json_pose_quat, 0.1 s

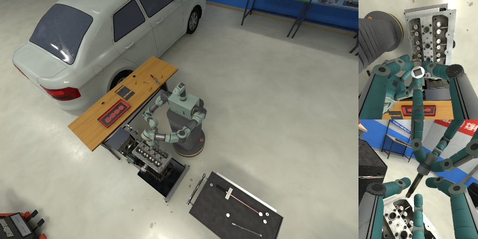R 521 -25 1141, 74 67 0, 67 -74 -4, 31, tips 0 -24 147, 21 12 147, -20 12 147. L 539 -6 1193, -2 1 -100, 93 37 -1, 17, tips 0 15 145, 15 -10 144, -13 -9 145. Base. Camera 759 556 2515, -37 -33 -87, -55 83 -9
{"right": {"position": [0.521, -0.025, 1.141], "rotation": [0.267, -0.666, -0.240, -0.653], "gripper": 0.031, "thumb": [0.000, -0.024, 0.147], "index": [0.021, 0.012, 0.147], "middle": [-0.020, 0.012, 0.147]}, "left": {"position": [0.539, -0.006, 1.193], "rotation": [0.012, -0.561, -0.828, 0.000], "gripper": 0.017, "thumb": [0.000, 0.015, 0.145], "index": [0.015, -0.010, 0.144], "middle": [-0.013, -0.009, 0.145]}, "base": [0.000, 0.000, 0.000]}

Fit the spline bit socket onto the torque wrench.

{"right": {"position": [0.522, -0.024, 1.141], "gripper": 0.032, "index": [0.020, 0.012, 0.147], "middle": [-0.020, 0.012, 0.146]}, "left": {"position": [0.538, -0.006, 1.194], "rotation": [0.011, -0.560, -0.828, -0.004], "gripper": 0.002, "thumb": [0.002, -0.001, 0.136], "index": [-0.015, 0.008, 0.120], "middle": [0.012, -0.001, 0.130]}}
